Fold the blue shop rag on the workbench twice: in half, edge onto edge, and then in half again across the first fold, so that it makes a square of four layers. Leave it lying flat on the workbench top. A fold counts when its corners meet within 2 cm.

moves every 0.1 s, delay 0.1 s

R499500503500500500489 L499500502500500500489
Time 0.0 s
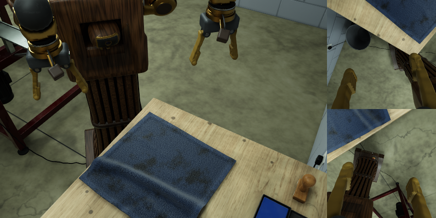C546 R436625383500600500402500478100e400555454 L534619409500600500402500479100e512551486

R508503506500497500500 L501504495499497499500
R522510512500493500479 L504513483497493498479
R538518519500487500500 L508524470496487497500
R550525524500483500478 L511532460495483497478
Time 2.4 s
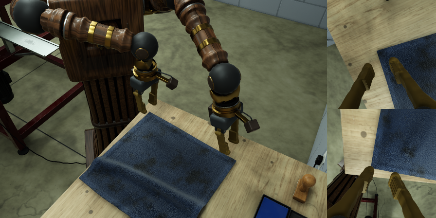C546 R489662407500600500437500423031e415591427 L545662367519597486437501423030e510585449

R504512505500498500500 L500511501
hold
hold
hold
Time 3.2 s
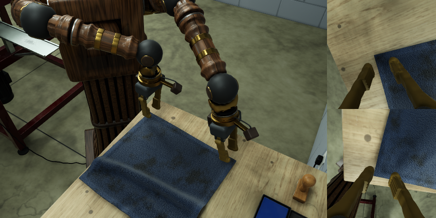C546 R491667408500600500439500421031e418594427 L546666365520597484439500421030e510589447

hold
hold
hold
hold
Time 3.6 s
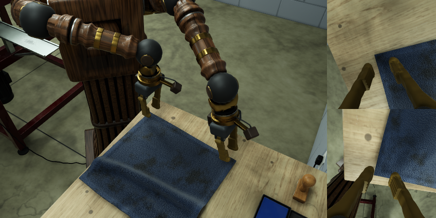C546 R491667408500600500439500421031e418594427 L546666365520597484439500421030e510589447

R499509503 L499509504
R498518503 L499518503
R498524504 L499524503
R498522502 L499522503
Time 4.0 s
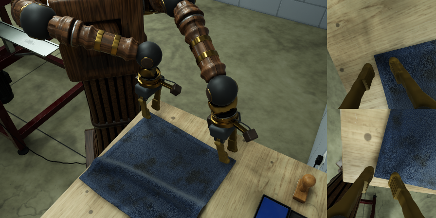C546 R490670408500600500439500421031e418595427 L546669365520597484439500421030e510590446

R499514503 L499514504
R499507502500500499490 L499507504500500500490
R498505500 L497505503
R496505498501500500490 L496505501501500500480
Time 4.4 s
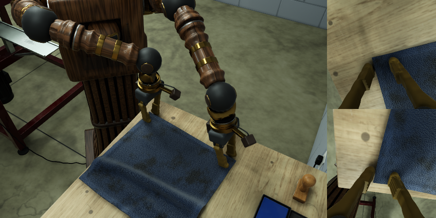C546 R490674408500600500439500421020e418597426 L546673365520597484439499421020e510593445

R495505497500500500490 L495504500
R495505496500500500491 L495504499500500500495
R496504497501500500495 L495504499500500500495
R496504497501500500500 L495504500
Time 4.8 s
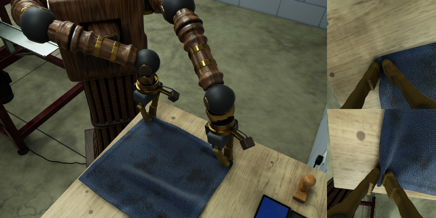C546 R489674407500600499439499421005e418597426 L545674364520597484439500421004e510594444

hold
hold
hold
R498504500500500500490
